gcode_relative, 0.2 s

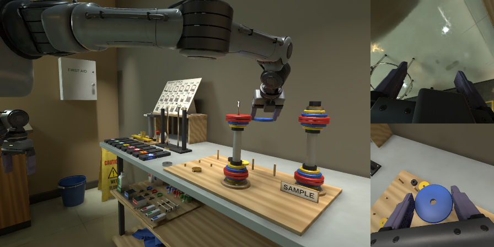R 427 -788 249, 74 -3 -67, -4 -100 0, 70. L 277 160 22, 0 0 -100, 0 -100 0, 94. Base. Camera -391 -611 309, 98 15 -12, 16 -99 1

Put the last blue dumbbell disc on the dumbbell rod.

T1 G91 G1 X-14.5 Y8.3 Z27.5 A-0.1 B0.0 C-7.9 S60.3
